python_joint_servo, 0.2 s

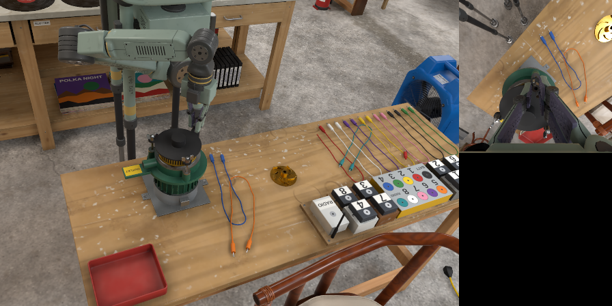R joints 82 112 -55 127 -51 102 -80, 517 -49 232, 0 0 -100, 70 71 0, 12. Torso joints 614. Base. Camera 1357 -430 998, -62 38 -69, 41 90 13
arm.servo_j([1.438, 1.951, -0.963, 2.217, -0.892, 1.774, -1.389])
arm.gripper.move(0.012)
torso.move(0.614)
base.move(0.000, 0.000, 0.000)

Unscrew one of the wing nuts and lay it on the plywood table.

arm.servo_j([1.474, 1.943, -0.906, 2.164, -0.867, 1.845, -1.440])
arm.gripper.move(0.009)
